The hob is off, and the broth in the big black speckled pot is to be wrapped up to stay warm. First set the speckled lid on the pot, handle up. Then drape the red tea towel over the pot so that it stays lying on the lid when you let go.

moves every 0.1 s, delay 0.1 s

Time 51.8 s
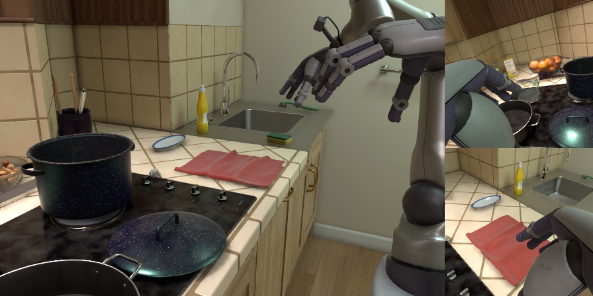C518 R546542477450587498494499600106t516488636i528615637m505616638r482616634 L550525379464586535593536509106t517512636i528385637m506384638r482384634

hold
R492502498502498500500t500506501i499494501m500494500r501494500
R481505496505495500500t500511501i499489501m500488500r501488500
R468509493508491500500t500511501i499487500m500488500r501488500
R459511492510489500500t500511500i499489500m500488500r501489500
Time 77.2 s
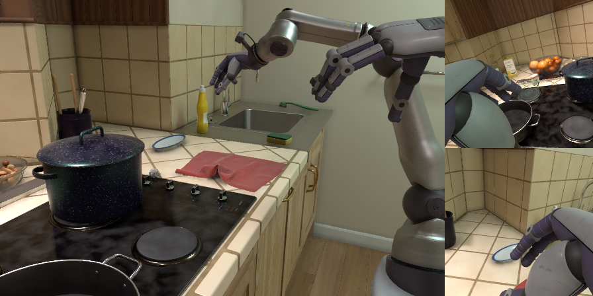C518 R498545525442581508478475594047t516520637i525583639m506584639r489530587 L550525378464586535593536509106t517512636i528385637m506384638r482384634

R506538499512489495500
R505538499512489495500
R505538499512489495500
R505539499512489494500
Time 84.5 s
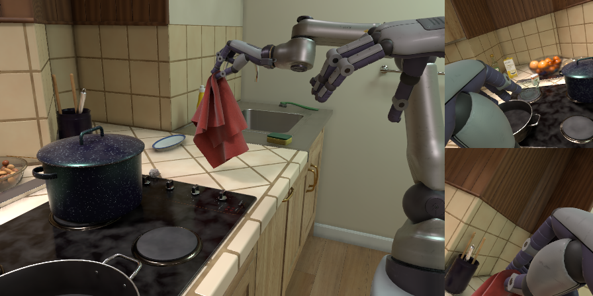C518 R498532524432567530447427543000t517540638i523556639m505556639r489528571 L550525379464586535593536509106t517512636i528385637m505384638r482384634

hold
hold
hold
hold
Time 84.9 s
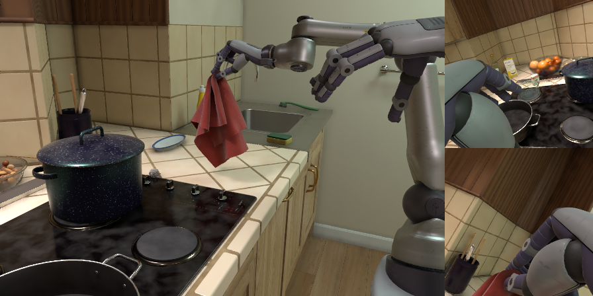C518 R498532524432567530447427543000t517540638i523556639m506556639r489528571 L550525379464586535593536509106t517512636i528385637m505384638r482384634

hold
hold
hold
hold
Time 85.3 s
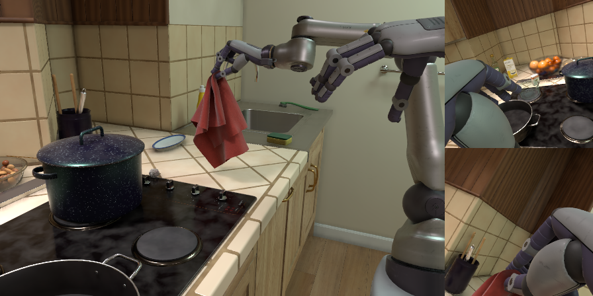C518 R498532524432567530447427543000t517540638i523556639m505556639r489528571 L550525379464586535593536509106t517512636i528385637m506384638r482384634

hold
hold
hold
hold
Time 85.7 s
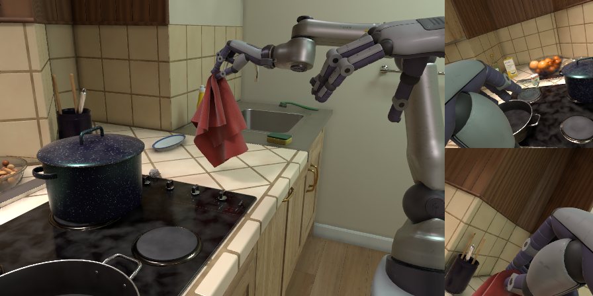C518 R498532524432567530447427543000t517540638i523556639m506556639r489528571 L550525379464586535593536509106t517512636i528385637m505384638r482384634

hold
hold
hold
hold
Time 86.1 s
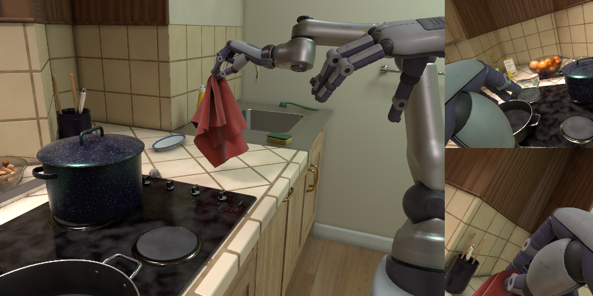C518 R498532524432567530447427543000t517540638i523556639m505556639r489528571 L550525379464586535593536509106t517512636i528385637m505384638r482384634

hold
hold
hold
hold
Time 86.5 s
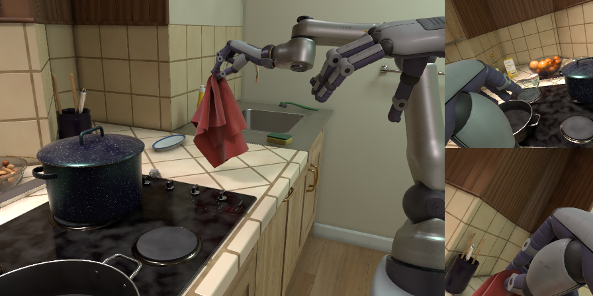C518 R498532524432567530447427543000t517540638i523556639m505556639r489528571 L550525379464586535593536509106t517512636i528385637m505384638r482384634

hold
hold
hold
R488493496501499503500
R474486490501498506500
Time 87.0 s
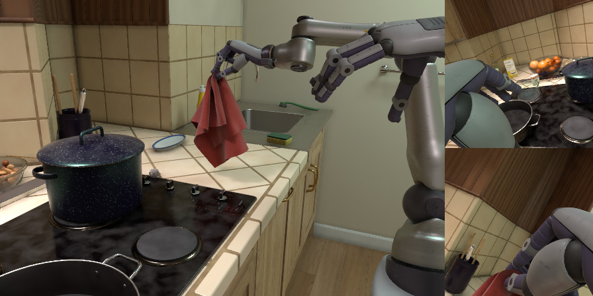C518 R498532524432567530447427543000t517540638i523556639m506556639r489528571 L550525379464586535593536509106t517512636i528385637m506384638r482384634

R463481486500498508500
R460477485500497510500
R456476483500497511500
R456476482501498510500
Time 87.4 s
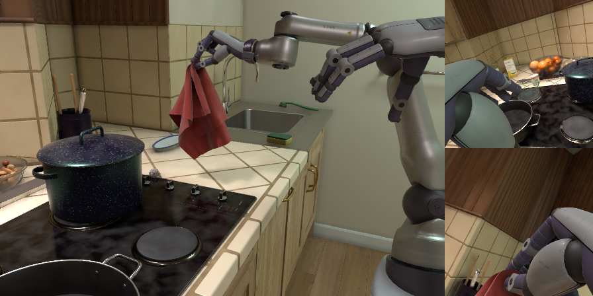C518 R481523518423558527455421540000t517540638i523556639m505556639r489528571 L550525379464586535593536509106t517512636i528385637m506384638r482384634

R455477481501498510500
R455479480500497511500
R454483478500496511500
R453487476501496512500
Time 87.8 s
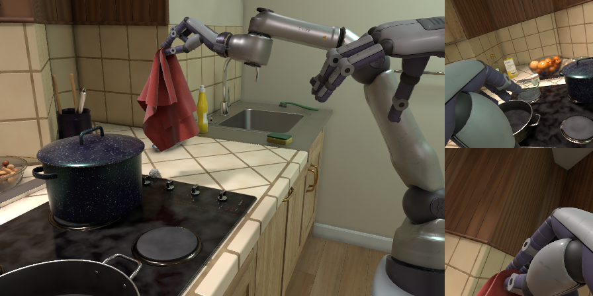C518 R461514509414546523465415539000t517540638i523557639m506556639r489528571 L550525379464586535593536509106t517512636i528385637m506384638r482384634

R454493473501494513500
R456498471501491513500
R458505469501491513500
R459512466500492511500
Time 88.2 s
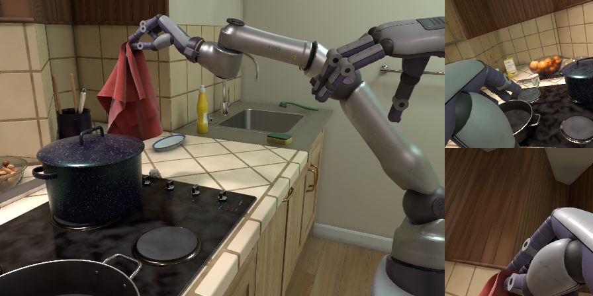C518 R442511497406530515476409535000t517540638i523557639m505556639r489528571 L550525379464586535593536509106t517512636i528385637m505384638r482384634

R465517466499493507500
R473520471498494503500
R477526471497495500500
R481529472497496497500
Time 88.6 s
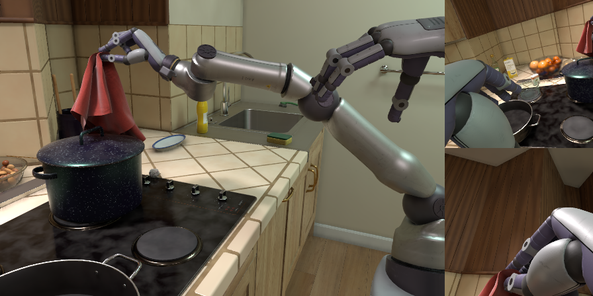C518 R428519483403523504480409535000t517540638i523557639m505556639r489528571 L550525378464586535593536509106t517512636i528385637m505384638r482384634

R483530474497497496500
R485531474496497496500
R487531474496496496500
R490529476497496495500
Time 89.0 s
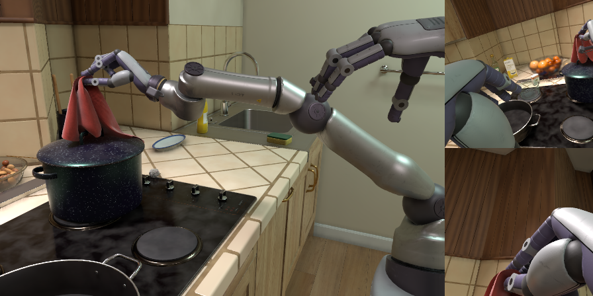C518 R421532471404528498473412539000t517540638i523556639m506556639r489528571 L550525378464586535593536509106t517512636i528385637m506384638r482384634

R492529478497497494500
R493528479497498494500
R494528479497498494500
R495526479497498494500
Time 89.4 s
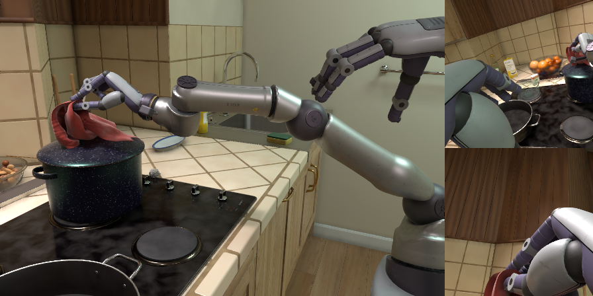C518 R418545461407536493464416542000t517540638i523556639m505556639r489528571 L550525379464586535593536509106t517512636i528385637m506384638r482384634

R495527479497498494500
R495527480497498494500
R496522483497499495500
R497517487498499496500
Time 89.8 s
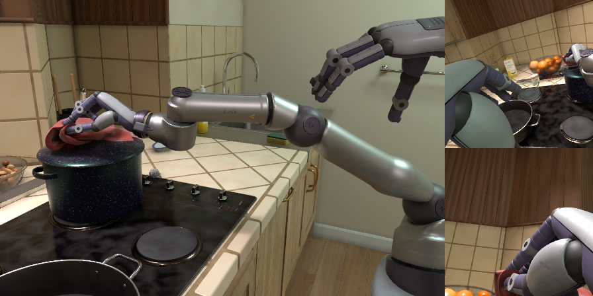C518 R416557452411543488456422544000t517540638i523556639m505556639r489528571 L550525379464586535593536509106t517512636i528385637m505384638r482384634

R499509493499499498500m500481488
hold
hold
hold
hold
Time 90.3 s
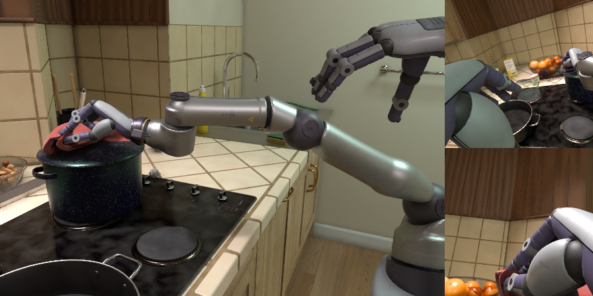C518 R415560449412545487454423545000t517540638i523556639m506556639r489528571 L550525379464586535593536509106t517512636i528385637m505384638r482384634

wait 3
Rt504537483i498481492m500483490
Rt501513496i500503501m500505499r500500506
Rt499472502i504539503m500540503r500501510
Rt500449498i505555499m500554500r500503513
Rt500444497i505549497m500547499r500502510
Rt500466495i502525495m500526496r500502509
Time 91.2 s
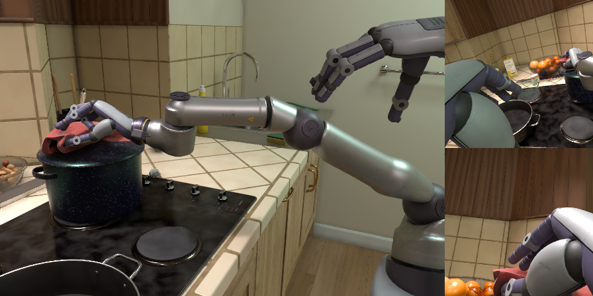C518 R415560449412545487454423545051t516521640i526588642m506588642r489529580 L550525379464586535593536509106t517512636i528385637m505384638r482384634

Rt500488497i501510497m500512497
Rm500506499
hold
hold
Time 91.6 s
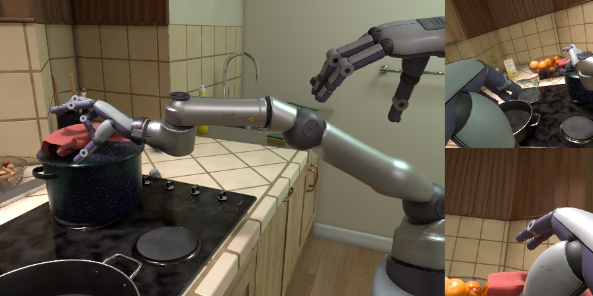C518 R415560449412545487454423545106t516487635i528614637m506615638r489531588 L550525379464586535593536509106t517512636i528385637m505384638r482384634

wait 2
R500499500
hold
R502497500
R508492499
R515486499
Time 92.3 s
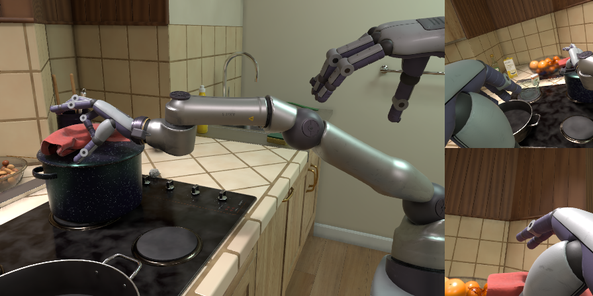C518 R416560449412545487454424545106t516487635i528615637m506616638r489531588 L550525379464586535593536509106t517512636i528385637m505384638r482384634

R522481498
R528478497
R535477495502502498500
R540476493504504497500
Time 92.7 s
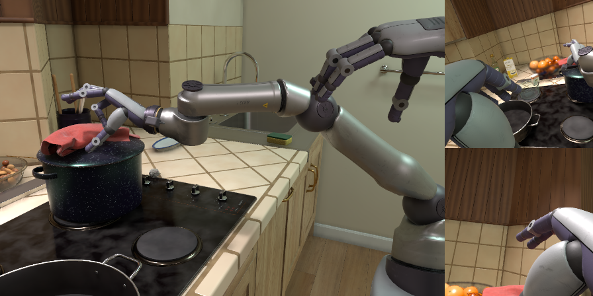C518 R425552448412545487454423545106t516487635i528615637m506616638r489531588 L550525378464586535593536509106t517512636i528385637m505384638r482384634

R545475491505504496500
R547476491506504496500
R548475490506505496500
R543479491505505496500
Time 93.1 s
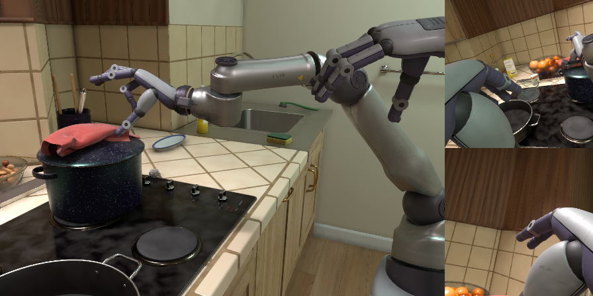C518 R444541445413549496454422542106t516487635i528615637m505616638r489531588 L550525379464586535593535509106t517512636i528385637m505384638r482384634

R534483493504503497500
R524488495503502498500
R512494497
hold
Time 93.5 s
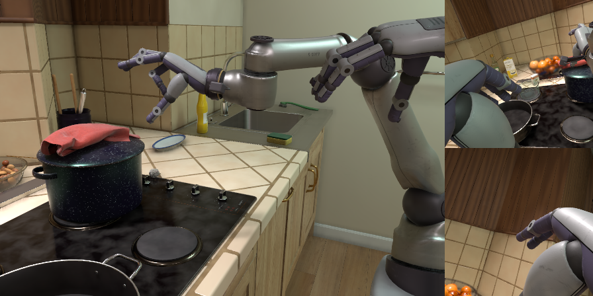C518 R459534442415552503453421540106t516487635i528615637m506616638r489531588 L550525379464586535593535509106t517512636i528385637m505384638r482384634

hold
hold
R500500500
hold
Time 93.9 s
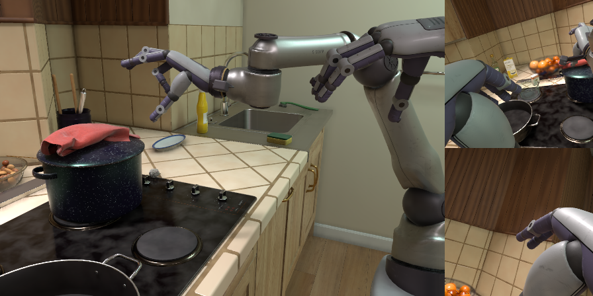C518 R460533442415553504453421540106t516487635i528615637m505616638r489531588 L550525379464586535593536509106t517512636i528385637m506384638r482384634

hold
hold
hold
hold
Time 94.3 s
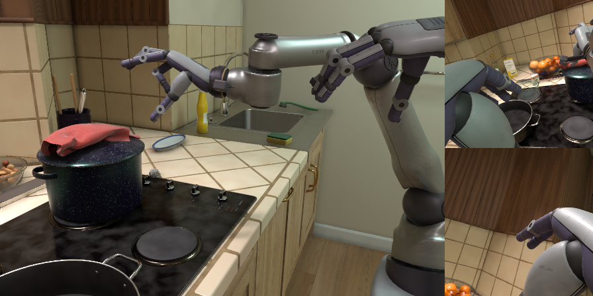C518 R460533442415553504453421540106t516487635i528615637m505616638r489531588 L550525379464586535593536509106t517512636i528385637m506384638r482384634

hold
hold
hold
hold
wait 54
done
